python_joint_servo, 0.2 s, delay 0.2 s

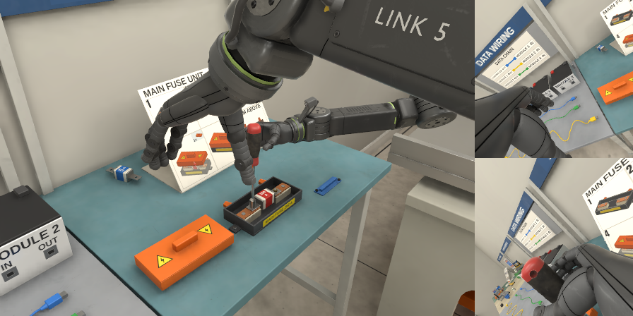R joints 23 33 -43 91 133 -19 -5, 535 -31 215, -3 100 -4, 100 3 0, 50, tips 12 8 104, 18 71 105, 3 71 105, -10 71 102, -23 73 92. L joints 38 111 -23 128 95 -61 33, 398 377 425, 0 0 -100, -100 0 0, 81, tips 13 10 103, 18 -89 104, 3 -90 105, -11 -90 102, -24 -88 86. Torso joints 882. Base. Camera 201 678 648, 40 -76 -51, -89 -47 -1
right.servo_j([0.405, 0.584, -0.750, 1.588, 2.314, -0.336, -0.084])
right.gripper.move(0.050)
right.move_thumb(0.012, 0.008, 0.104)
right.move_index(0.018, 0.071, 0.105)
right.move_middle(0.003, 0.071, 0.105)
right.move_ring(-0.010, 0.071, 0.102)
right.move_little(-0.023, 0.073, 0.092)
left.servo_j([0.660, 1.934, -0.393, 2.235, 1.650, -1.058, 0.568])
left.gripper.move(0.081)
left.move_thumb(0.013, 0.010, 0.103)
left.move_index(0.018, -0.089, 0.104)
left.move_middle(0.003, -0.090, 0.105)
left.move_ring(-0.011, -0.090, 0.102)
left.move_little(-0.024, -0.088, 0.086)
torso.move(0.882)
base.move(0.000, 0.000, 0.000)

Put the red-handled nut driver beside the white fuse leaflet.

right.servo_j([0.361, 0.547, -0.697, 1.578, 2.331, -0.349, -0.126])
right.gripper.move(0.037)
right.move_thumb(0.012, 0.015, 0.104)
right.move_index(0.018, 0.063, 0.105)
right.move_middle(0.003, 0.063, 0.105)
right.move_ring(-0.010, 0.063, 0.102)
right.move_little(-0.023, 0.065, 0.092)
